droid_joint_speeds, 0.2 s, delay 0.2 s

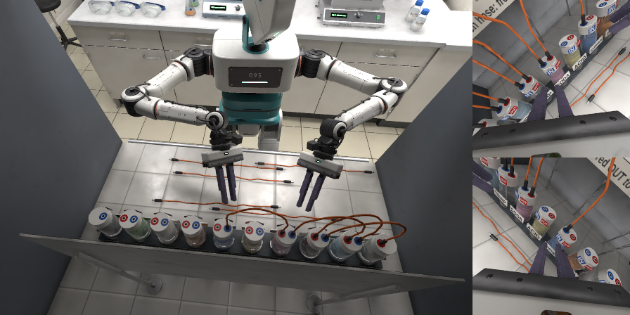R joints 95 38 -88 112 50 -72 44, 596 -90 158, 74 16 -65, 46 -83 32, 21. L joints 100 52 -95 109 63 -52 22, 616 157 157, 70 -28 -65, -59 -74 -32, 21. Torso joints 361. Base. Camera 930 -70 907, -55 0 -83, -1 100 1

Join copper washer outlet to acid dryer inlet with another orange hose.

[0.10, -0.14, -0.02, -0.39, 0.70, -0.13, -0.88, 0.83, 0.16, -0.08, -0.14, -0.40, 0.70, -0.29, -1.05, 0.83, 0.001, 0.000, 0.000, 0.00]
